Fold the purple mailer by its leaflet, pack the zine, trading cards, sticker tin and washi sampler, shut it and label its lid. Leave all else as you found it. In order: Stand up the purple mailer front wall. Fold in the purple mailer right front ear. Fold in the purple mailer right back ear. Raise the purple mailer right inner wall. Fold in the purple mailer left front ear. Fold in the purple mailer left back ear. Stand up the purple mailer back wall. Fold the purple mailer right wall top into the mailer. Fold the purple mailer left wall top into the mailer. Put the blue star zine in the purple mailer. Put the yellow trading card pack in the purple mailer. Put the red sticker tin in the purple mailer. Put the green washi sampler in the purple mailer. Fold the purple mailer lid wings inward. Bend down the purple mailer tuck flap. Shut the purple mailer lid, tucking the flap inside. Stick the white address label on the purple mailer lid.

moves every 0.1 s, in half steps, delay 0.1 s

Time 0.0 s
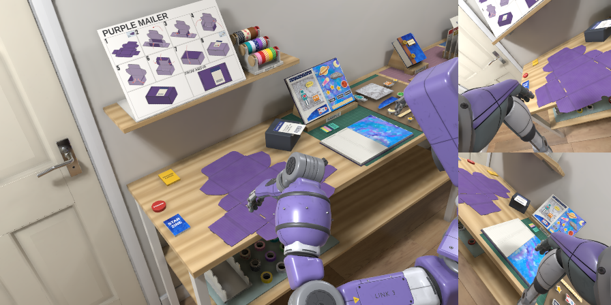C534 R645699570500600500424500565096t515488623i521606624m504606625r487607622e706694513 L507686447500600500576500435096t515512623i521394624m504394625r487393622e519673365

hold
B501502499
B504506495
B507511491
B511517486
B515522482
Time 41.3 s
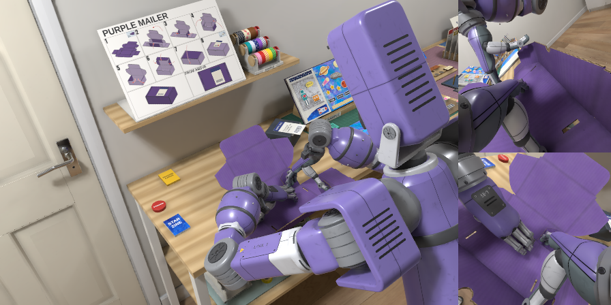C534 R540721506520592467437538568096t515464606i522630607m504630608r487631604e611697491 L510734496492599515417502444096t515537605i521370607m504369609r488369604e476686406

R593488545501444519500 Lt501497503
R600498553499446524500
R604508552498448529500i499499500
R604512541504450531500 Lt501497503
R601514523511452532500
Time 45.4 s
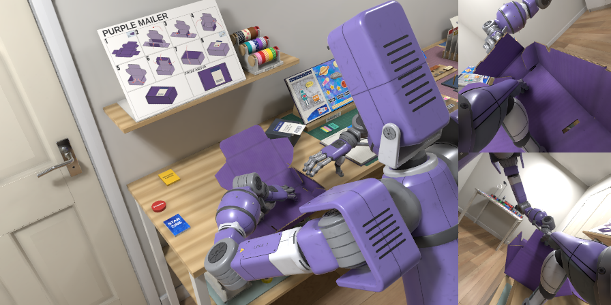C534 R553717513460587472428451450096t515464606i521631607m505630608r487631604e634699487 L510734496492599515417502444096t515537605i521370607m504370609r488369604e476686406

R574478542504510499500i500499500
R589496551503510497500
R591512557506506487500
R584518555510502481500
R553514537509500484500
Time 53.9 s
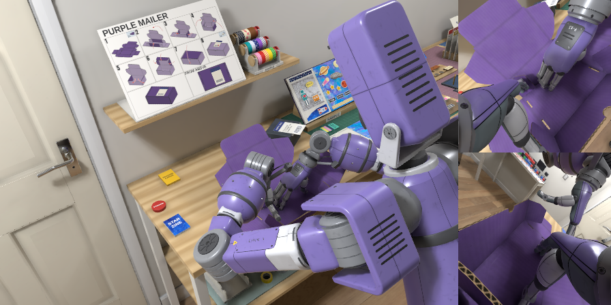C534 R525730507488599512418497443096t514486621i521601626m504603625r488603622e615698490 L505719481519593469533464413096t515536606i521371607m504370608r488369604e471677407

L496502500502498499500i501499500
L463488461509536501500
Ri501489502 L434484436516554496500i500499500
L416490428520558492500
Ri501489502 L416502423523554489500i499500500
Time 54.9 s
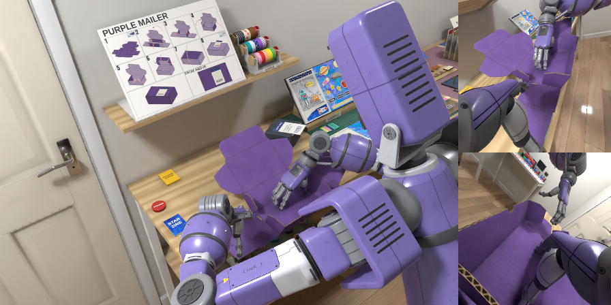C534 R525730506488599512418497443096t515486621i521600626m504602625r488603622e615698490 L483721456514599490479493402096t515536606i521370607m504370608r488369604e464667364

Ri501490502
L499504503498500501500
Ri501490502 L498502501
Ri501491502
Rt500502500
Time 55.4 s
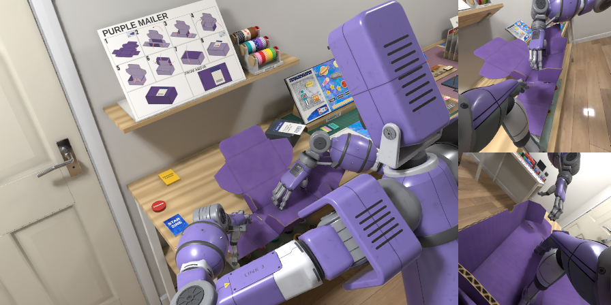C534 R525730506488599512418497443096t515486621i521600626m504602625r488603622e615698490 L482721453513599493474497403096t515536606i521370607m504370608r487369604e465665361

Ri501492502 Le507522502
Le513536499
Le516544498
Ri501493502 Le518546502
Le520550503
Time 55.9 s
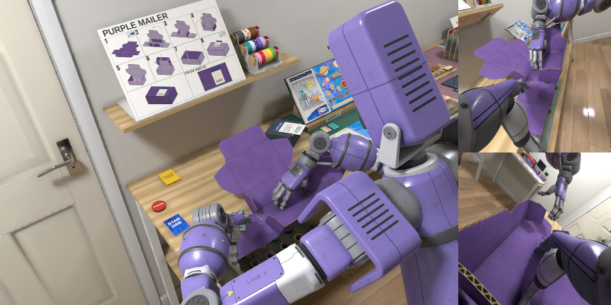C534 R525730506488599512418497443096t514487621i521600626m504602625r488603622e615698490 L482721453513599493474497403096t515536606i521370607m504370608r488369604e467670360

Ri502494502 Le524552506
L499502503e529556508
Ri502495501 Le532558511
L498502501e534558515
L498508477514506499500e539542468
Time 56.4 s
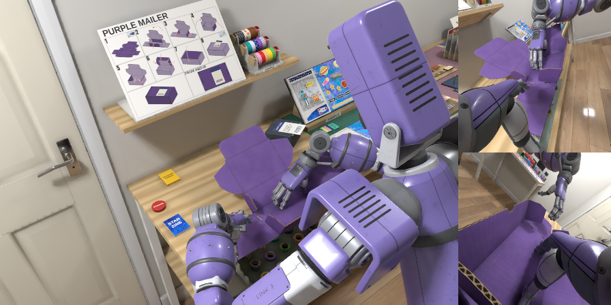C534 R525730507488599512418497443096t515487621i521601626m504602625r488603622e615698490 L482721453513599493474497403096t515536606i521370607m504370608r487369604e473684362

L493516445535514497500e551518411
Ri501494502 L491520422548520496500e569512387
L489522418552520497500e585520398
L500536425550510495500e606538420
Ri501495501 L518556431547496494500e631550440
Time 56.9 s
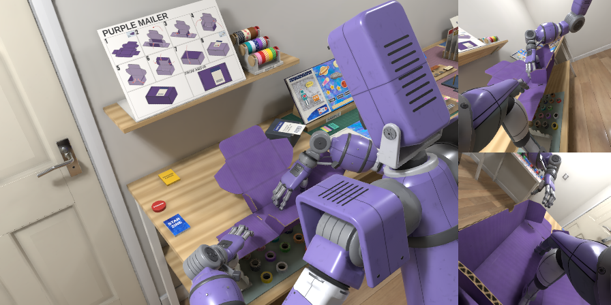C534 R525730507488599512418497443096t514487621i521601626m504602625r488603622e615698490 L480725438517595527462531413096t515536606i521370607m504370608r488369604e489692343

Ri501496501 L538580442544480491500e656556458
L551596454541470488500
Ri501498501 L543606483536466488500
Rt501501501 L524610516537466490500
Ri502498501 L490580558528476493500
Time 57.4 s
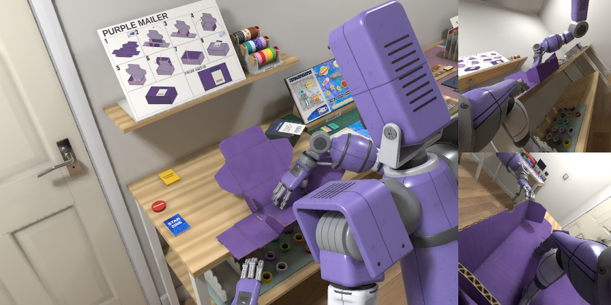C534 R525730507488599512418497443096t514487621i521601626m503602625r488603622e615698490 L490748429513576564485565426096t515536606i521370607m504370608r488369604e528706335

Ri502498501m501500501 L456530586512490497500
L451484573
L475454534498502501500
L489436511496508501500
L494432507492512501500
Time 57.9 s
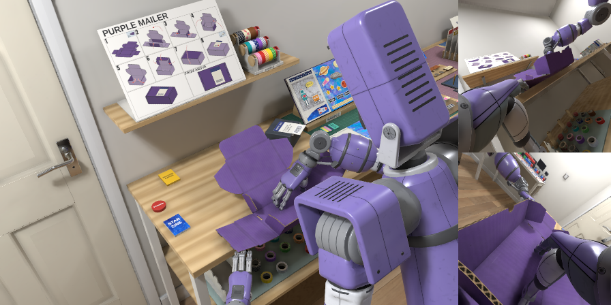C534 R526730507488599512418497443096t515487621i522601626m504603625r488603622e615698490 L483748443511569571491572431096t515536606i521370607m504370608r488369604e528715350

Ri501498500 L494426511488516503500m500499500
L498420516484520504500
Rm500499500 L502424521484526504500e415466486
Rt500501500 L504434526486528503500
Ri500498501 L507448528489526504500i500498499
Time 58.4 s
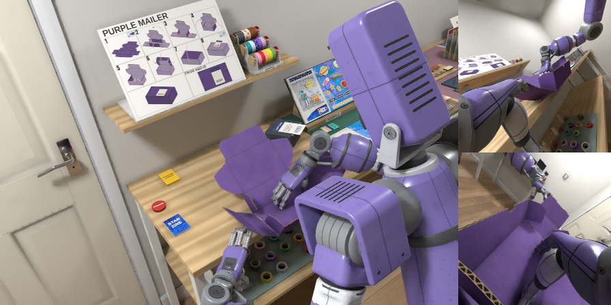C534 R526730507488599512418497443096t515487621i521602625m504603625r488603622e615698490 L483729446520578559475563426096t515536606i521372608m504369608r488369604e512708345

L506456526491522504500
L481480497487506505500
L447508458480490508500i500498499
R502518499 L426512437472480511500
L417498436465480514500
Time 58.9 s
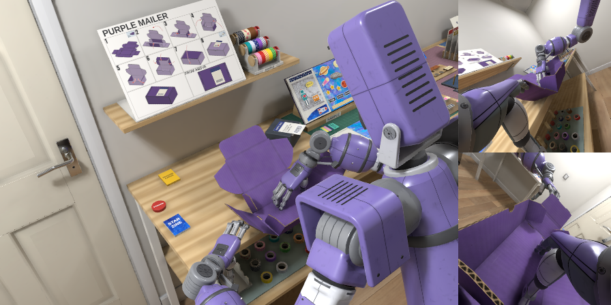C534 R526730507488599512418497443096t515488621i521602625m504603625r488603622e615698490 L477724443519587546468549419096t515536606i521370607m504369608r488369604e498701345

Rm501498500 L438492458472486511500
L472496483487494505500i500501500
hold
hold
Rm501498501
hold
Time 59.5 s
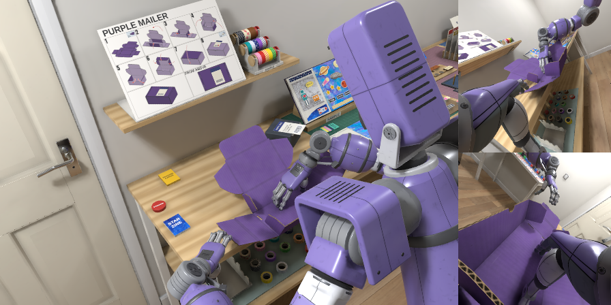C534 R526730507488599512418497443096t515488621i521602625m504602625r488603622e615698490 L466723435510594533472535410096t515536606i521371607m504369608r488369604e493692339

L498502501
L498504501
hold
L499502503
Ri501499501
hold
R502514499 L495498504497500499500t500496504i500504504m500504504r500504504
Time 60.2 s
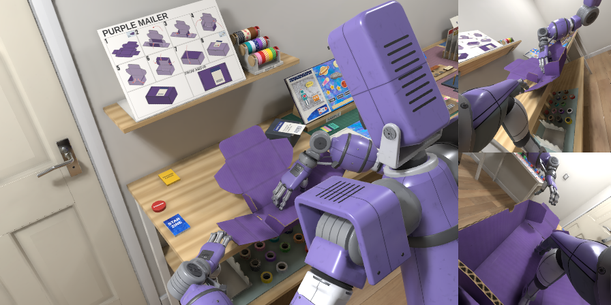C534 R526730507488599512418497443096t515487621i521602626m504602625r488603622e615698490 L466723435510594533472535410096t515536606i521371607m504369608r488369604e493693339

R502500499 L484490508491498495500t500497503i500502502m500502501r500505505
R501488497502508493500i501500500 L475482514486496492500t501500500i501500500m500501501r500502502
R497488493496534495500t500502502i501501500 L472478517484496491500t500498502i500501501m500501501r500502501
R492492486491558499500t500503503m500501500 L472476517482496492500t500491506i500507504m500505502
R488496481488570503500i500502499 L472478515481496490500t500498502i500503502m500503502
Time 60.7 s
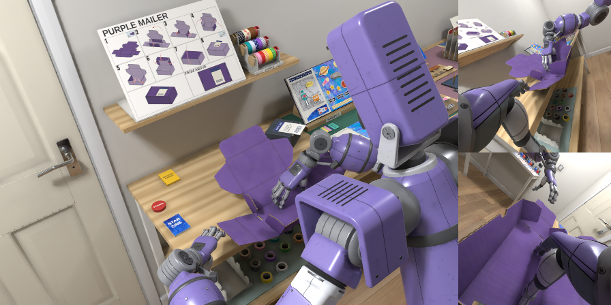C534 R525728506493599512410498457096t515489622i522600626m505601626r488603622e615699490 L462720438515596524476527407096t515533610i521373609m504372611r488373608e486688342

R488496481489570504500i499501500m499501500 L472480515484496491500t500495502i500502501m500502501
R488498481489572504500 L472478515484494491500t500504497i500497498m500499500
R488498481490572502500 L472478515484494491500t499500500i500499500
R489498483490572502500 L472478515484496491500t500494504i500503502m500502501
R489500483489570504500 L472480517484496491500t500488507i500507504m500504502
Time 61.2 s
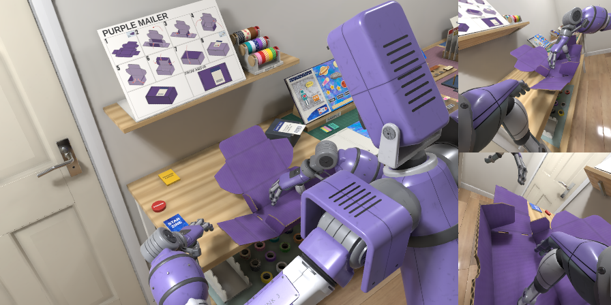C534 R522727500496600506402495521096t515491624i521602625m504602626r488603622e616707480 L455714442522597509482513403096t515530612i521375611m504374612r488374608e475681351

R489500483489570504500 L476482520486494491500t500504498i500499499m500499500
R488500481488570503500e465512471 L482486526486492491500t500508496i500496499m500498500
R488500481488570503500e470496501 L486490531487492490500i500496498
R489500487490564502500e471488514 L491494538489490489500t500503498
R489508500494538502500e481488516 L496498540491488488500
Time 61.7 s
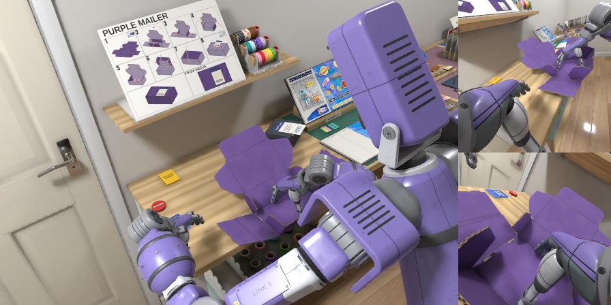C534 R519727495494600498435497576096t515491624i521602625m504602626r488603622e607712471 L450710448531595498489502401096t515532612i521375611m504374613r488374608e469678364

R488512513e493486520 L497498542491486488500
R486510520e496486523 L499500541491488488500
R485502523e491484521 L498500544491488488500
R482500526500500500500e485486517 L497502542491488488500
R478500532500502500500m500501499 L497500542492486490500
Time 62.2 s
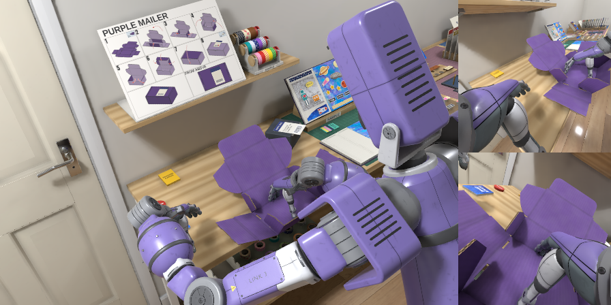C534 R516729499493600498443498582096t515491624i521602625m504602626r488603622e604709476 L449709459542590494500494400096t515532611i521375611m504374613r488374608e468680377

R475502535500502500500 L499500541492486490500
R476500537500502500500 L499500541491488488500
R478500537 L497500542491488488500
R478500532500502500500 L497500542491488488500
R484500524 L498500544491486488500
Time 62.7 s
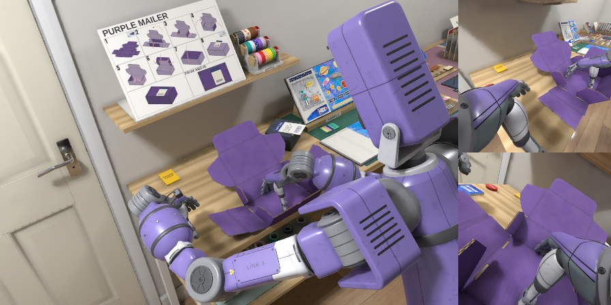C534 R510729509493600498445498583096t515491624i521602625m504602625r488603622e598705479 L449709470553585492510485402096t515532611i521375611m504374613r488374608e468679390

R494500511500498500500 L499500541491486488500
R507494497501492502500 L499500541492488490500
R517490489501488502500 L499500537493490492500
R513492490500490500500 L500500522496494495500
hold
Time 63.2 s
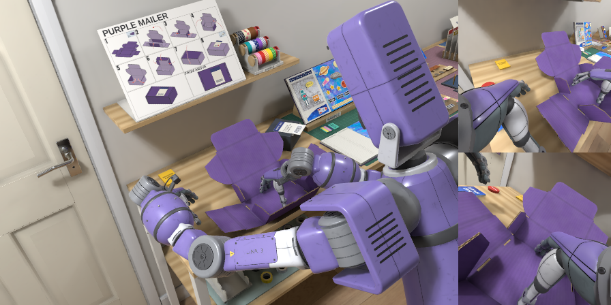C534 R510728509493600498440497580096t515491624i521602625m504602625r488603622e599704480 L449709480561579492518476405096t515532611i521375611m504374613r488374608e469675403

hold
hold
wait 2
R502500499
L500498500
hold
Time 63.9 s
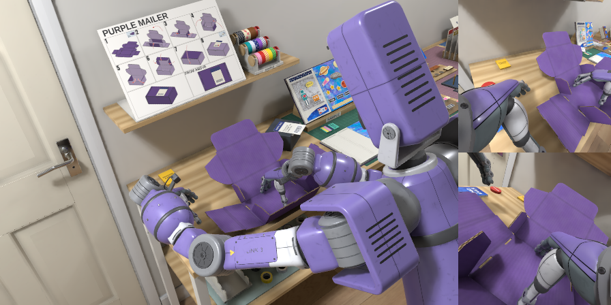C534 R510727509493600497439498580096t515491624i521602625m504602625r488603622e599704481 L449709480561579492519476405096t515532611i521375611m504374613r488374608e469675404

hold
hold
R503470492487496488500t500497499i500504499m500503500r500504500e482474524 L507506508499498498500
R508440482472492479500t500492496i500509496m500509498r500509497e467444552 L517512517497496497500
R505432474468484474500t500486493i500514493m500514494r500514493e461426560 L524516523496494495500
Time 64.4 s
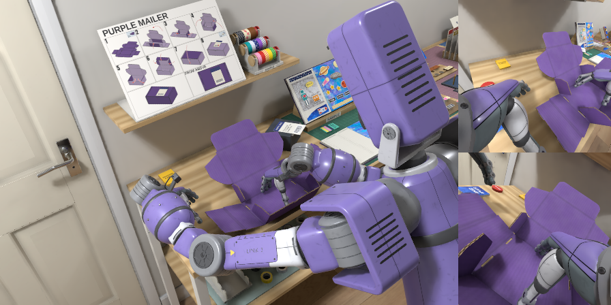C534 R511723508498600491438506578096t515489623i521604625m504604625r488605622e598703482 L450709481562578493520475405096t515532611i521375611m504374613r488374608e469675404

R505452468470478473500t498489494i500513493r500509495e467430552 L523516521
R507468469478470476500t500493496i500511494r500506496e481444540 L521516522499496496500
R515486473485464484500i500508495e495466526 L521516522498496494500
R519496477489458489500i500506496 L521516522498494494500
R520506479493460492500 L523516521497494497500
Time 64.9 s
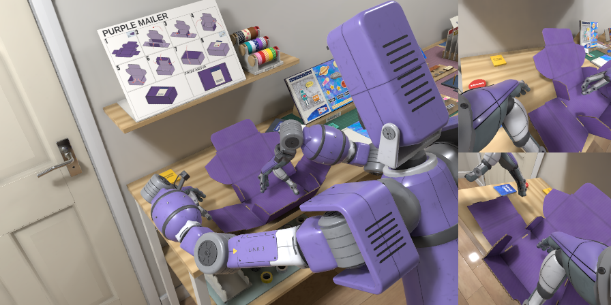C534 R515714500522594475425533557096t515477617i521615620m504617619r487617615e592688494 L456713487566575493522472407096t515532611i521375611m504374613r488374608e471677407

R511520485497474497500i501504497 L523516521497496497500
R503536490501490502500 L521514522499496496500
R500544496 L521514522498496494500
R502544499501502504500 L521514522496496495500
R500536500501502502500 L521514522497496497500
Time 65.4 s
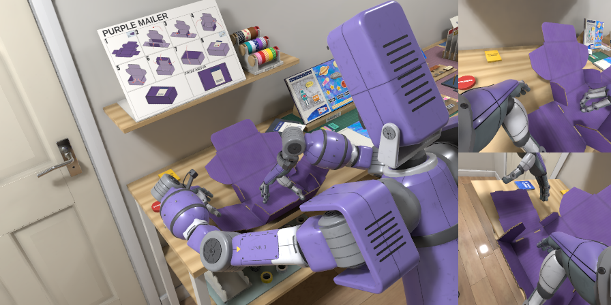C534 R517722497528593478417535544096t515477617i521616620m504617619r487618615e595690493 L462717493569572494525469408096t515532611i521375611m504374613r488374608e474680411

R500526500500498500500 L521516522499494496500
R503516507499484496500m500501500 L523516521499494496500
R510512513498470494500 L521516520499496496500
R512510519497460493500m501503500 L511510513
R512510521496456491500m501504500
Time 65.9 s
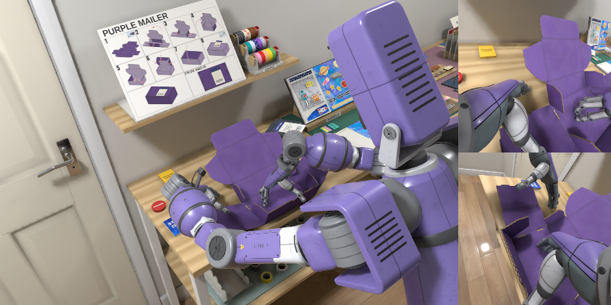C534 R518725499530594483412534533096t516476617i521616620m503615618r487618615e596691493 L468721498571570496528466410096t515532611i521375611m504374613r488374608e477682414

R511510522496454491500m501504501 L498500501
R508510520496458491500t497501500m501504501
R508512514497472493500t496501501
Rm501504501
Rt495501501m502504501
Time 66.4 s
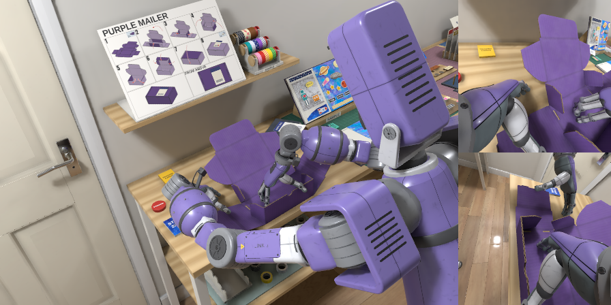C534 R519724504536593493407536504096t517476617i521616620m503617618r487618615e595686496 L468721498571570496528466410096t515532611i521375611m504374613r488374608e477682414

R504514500
Rt495502500
R504514500t495502500
hold
Rt497501500
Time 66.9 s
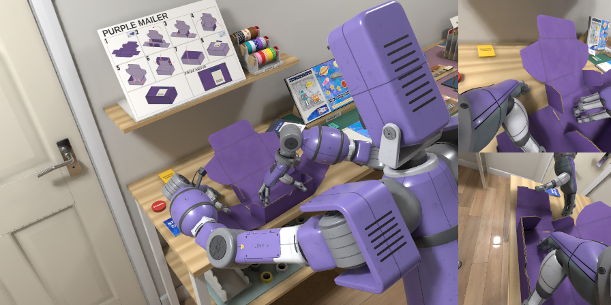C534 R519724504536593493407536504096t514477617i521616620m504619619r487618615e595686496 L468721498571570496528466410096t515532611i521375611m504374613r488374608e477682415

hold
hold
Rt498501500m501501501
hold
Rt499500500m501500501
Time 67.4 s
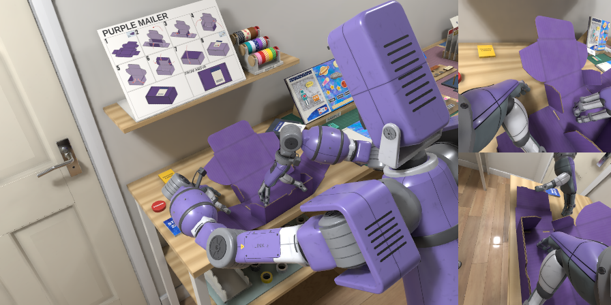C534 R519724504536593493407536504096t514477617i521616620m504619619r487618615e595686496 L468721498571570496528466410096t515532611i521375611m504374613r488374608e477682414

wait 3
Rm501500501
hold
Rm501499501
Rt499500499 L506502504501496497500
Ri500503497m500499501 L529506514509484494500
Ri500503497 L556512523519474488500
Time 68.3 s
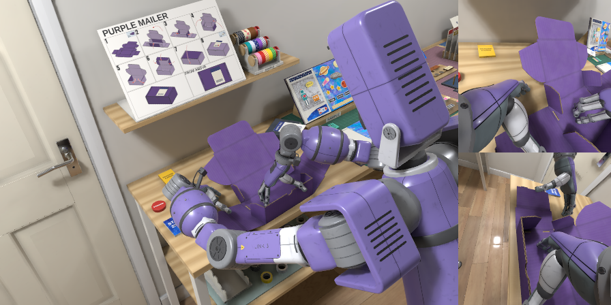C534 R519724504536593493407536504096t515477616i521616620m504618618r487618615e595686496 L469721499572569498529467410096t515532611i521375611m504374613r488374608e477682414

Rt500499500i500503497m500499501 L573514532526472483500e529568448
Rt500500501i500504497 L571510532527476481500e534558461
Ri500504497m501498502 L558500510518484485500e525544460
Rt499501500i500504497 L540488482506490487500
Rt498501500i500504497m500498502 L531482470496494489500
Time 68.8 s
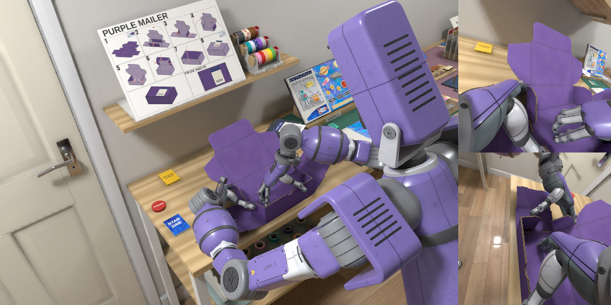C534 R519724504536593493407536503096t516476617i521616620m504618618r487618615e595686496 L485722504578558525544478413096t515532611i520374610m504374613r488374608e484697402

L530482473488496492500
L534482482478488500500i501502502
Rt498500500m500497502 L538486492473480508500
L536496503479474517500
Rt498500500 L527506509489474521500i501503502
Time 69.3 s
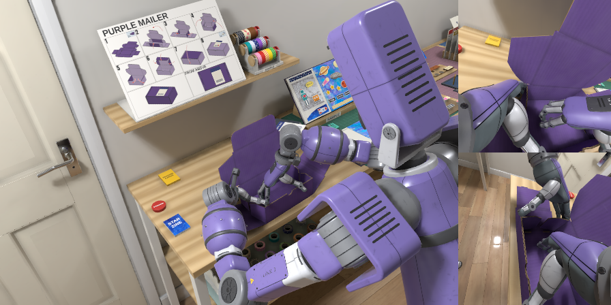C534 R519724504536593493407536503096t516477617i521616620m504618618r487618615e595686496 L494717499574561526555466424096t515532611i520373610m504372612r488374608e483698395

L520510507502482523500i502504503m499503501
Rt497500501 L514514503512494519500
Rm501498503 L509516501515500518500m499504501
L506516500515504516500i503505503
Rt498502500 L506512500509504512500m499503501
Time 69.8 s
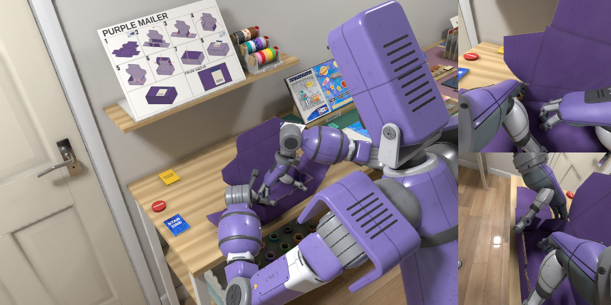C534 R519724504536593493407536504096t514475617i521616620m504617619r487618615e595686496 L496720500560570539569480431096t519534609i519374611m504374612r488374608e485701392

Lt494496503
Rt498503500 Li505504503
Rt498502501m501499501 L504508505t491495503
R507512502t499502501i501504497r500501500
R511502506496496495500t499495497i500508493m501506496r500506496 Lt489494504
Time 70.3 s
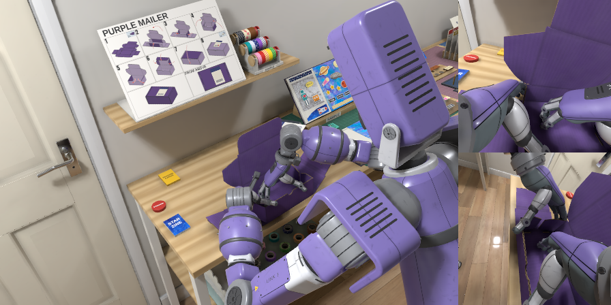C534 R519724504535593493407536504096t514477617i521616620m504617619r487618615e595686496 L496721500559571539569481430096t521535609i520375611m504375612r488374608e486702390

R521486511497494503500t498489491i500512490m501513490r500511491 Lt488493504i505504502
R539448511498494522500t497487487i500511489m501513489r500509493 Lt487493504
R558420510500494543500t498493490m500508492r500508494 Lt486492504m500502501
R575434511502488553500t501497496m499502497r500504497 Lt486491504
R586468516501484551500t503499500 Lt486491504
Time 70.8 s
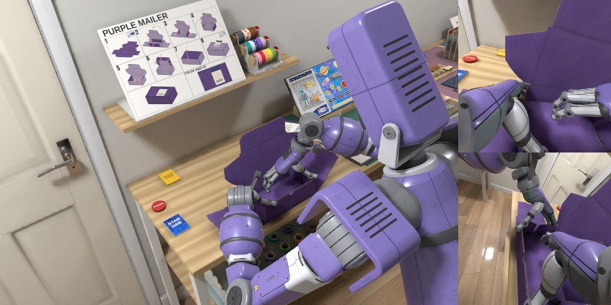C534 R528713506515599495401515499096t512465606i521629608m505631608r487630606e608687498 L497720500559571539569482430096t518534609i523376612m503376613r488374608e486702391

R601490521500480543500 Lt487491504i501502501
R612500523500480532500 Lt487491504i500502501m501501500
R620506522500480522500 Lt487491504
R627510521500480515500 Lt487491504i500502501
R631512522501480513500 Li500502501m500501501
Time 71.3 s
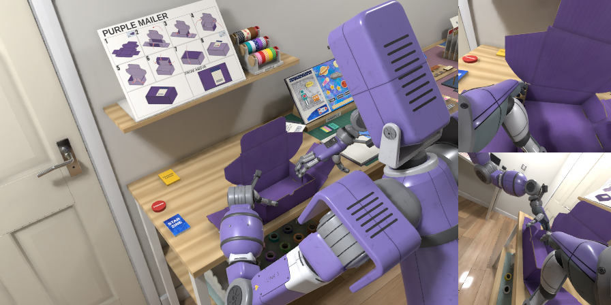C534 R555711511484599495403484481096t515464606i521630607m504630608r487631605e645689491 L497720500559571539569482430096t516534610i523376612m504375612r488374608e486702391

R625518524499484513500 Li499502501
R617534536498496516500 Lt487490504m500500501
R604554547496510517500 Li499501501
R591576552495520519500 Lt487490504
R562580555495522519500
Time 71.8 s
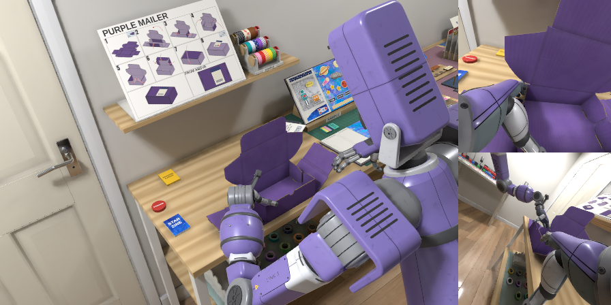C534 R585720520469595493408469478096t515464606i521630607m504630608r487631605e669682479 L497720501559571539569482430096t515534610i521375611m504374613r488374608e486702391

R509562572497516514500 Lt487490505m501501501
R464534583498508507500
R460510557 Lt487489505m501502500
Lt487489505
R498502501
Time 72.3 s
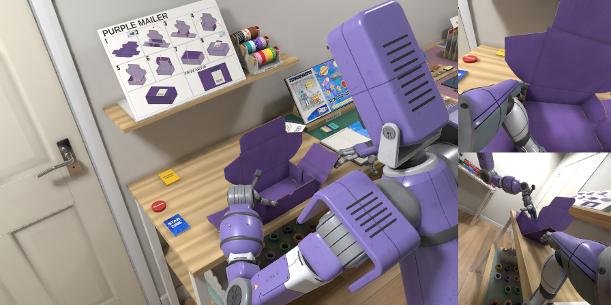C534 R584730535460591494410459487096t515464606i521630607m504630608r487631605e660691480 L497720501559571539569481430096t515534610i521375612m504375613r488374608e486702391

Lm501501500
hold
R507490506499502498500
R530460521500506496500
R536430531502510493500 Lt487488505
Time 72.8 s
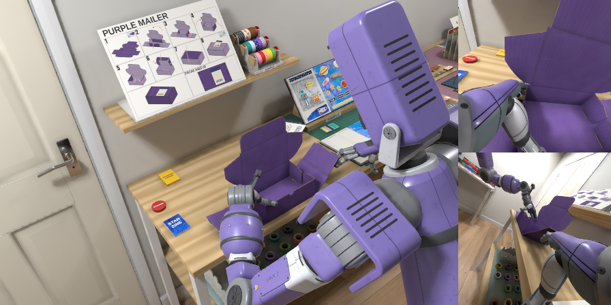C534 R586728536461592495409460488096t515464606i521630607m504630608r487631605e660691480 L497720501559571539569482430096t515534610i521375611m504375612r488374608e486702391

R500410522502508488500e521448526 Li501502501
R452408508500504485500
R411426496500504485500 Lm500501501
R384446490499506487500
R375468482500508489500 Lt488488506
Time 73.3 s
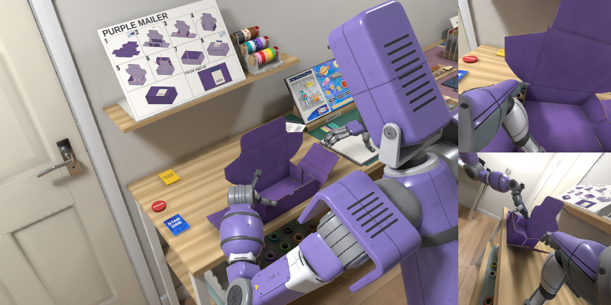C534 R577708539472596498404471493096t515464606i521630607m504630608r487631605e661680488 L497720501559571539569482430096t514533609i521375611m504375612r488374608e486702391

R382478484501508491500
R415490503
R452498525
R471502535
R476502533 Lt487487506
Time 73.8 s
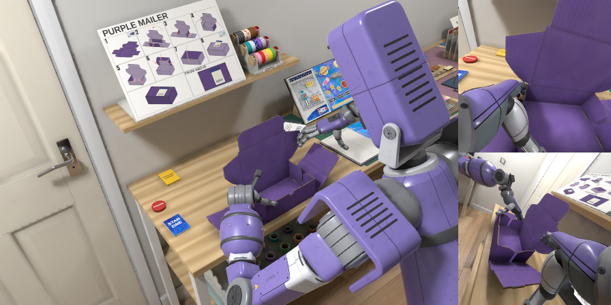C534 R556704540477597500403477498096t515464606i521630607m504630608r488630605e644682497 L497720501559571539569482430096t515533610i521375611m504374613r488374608e486702391

R486502518r499501499
R507502502
R553504477501500502500
R596510465500498504500r498501499 Li501504503
R618520477499496509500
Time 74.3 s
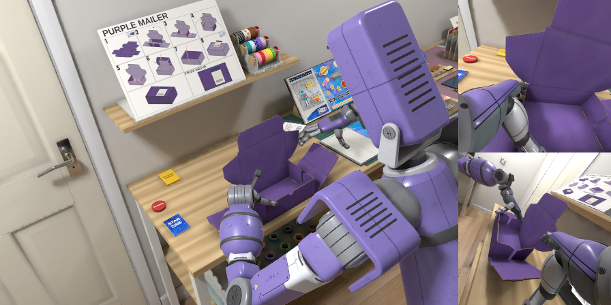C534 R561704540476597500403476497096t515464606i521630607m504630608r488631604e645682497 L497720501559571539569482430096t515534609i521374611m504374613r488374608e486702391

R623532495498492512500r500499500
R620546509499492513500r501500500 Lt487487506i500504502
R606564512499494513500
R568590503497496514500 Lm500501500
R526602490497496514500 Li501503502
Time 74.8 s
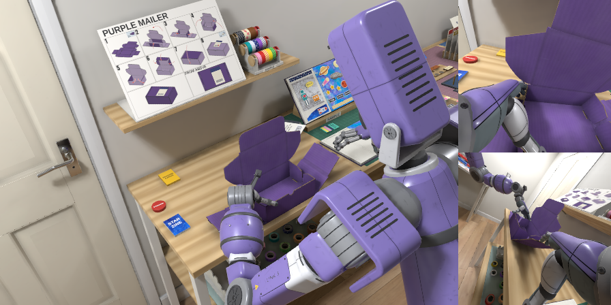C534 R590715539464593498407464492096t515464606i521630607m504630608r488631604e665681483 L497720501559571539569482430096t515533610i521376611m504375613r488374608e486702391

R486584475
R468546472e496520484
R476520482
hold
hold
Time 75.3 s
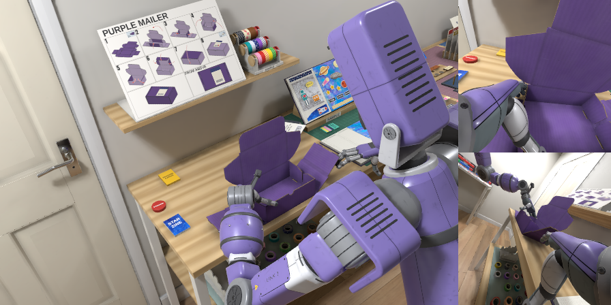C534 R587730534460591496409460491096t515464606i521630607m504630608r488631604e663690478 L497720501559571539569482430096t515533610i521375611m504375613r488374608e486702391

hold
hold
R498502501
Lm501500500
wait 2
R484470502500496500500t500504504i500495504m500496504r500496504
R468440500500490500500t500510508i500490508m500491508r500490509
R450424494501494502500t500511510i500488510m500489510r500488510 Li501503502
R437426486500496504500t500509507i500488509m500488509r500487509
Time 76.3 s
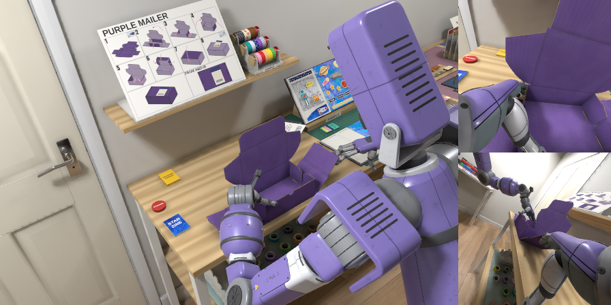C534 R583722533460592495409460487096t515470611i521623613m504624613r488625610e663688480 L497720501559571539569482430096t515533610i521375611m504375612r488374608e486702391

R421432490497482508500t500507504i500487508m500488508r500487508
R409444497496466512500t500505502i500486507m500487507r500487507
R400458496495460515500t500504502i500487505m500488504r500488504 Lm499500501
R396472492495460515500t500504503i500489503m500488502r500489502
R405490488494466513500t500506504i500493501m500490501r500490501 Lm499500500
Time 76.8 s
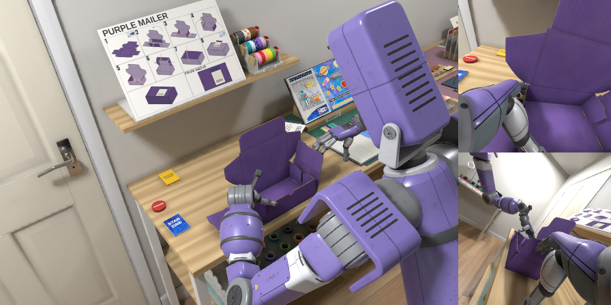C534 R560707530454587482419451468096t515480619i521602625m504605625r488604621e646689492 L497720501559571539569482430096t515533610i521375612m504374613r488374608e486702391

R415506486494470513500t500508504i500491500m500488500r500488500
R432518486494478513500t500510504i500490500m500488500r500488500
R448526488494488511500t500513502i500495500m500495500r500495500 Lm501500500
R460534486492496512500t500510501i500496500m500496500r500497500
R466538485492500514500t500510500
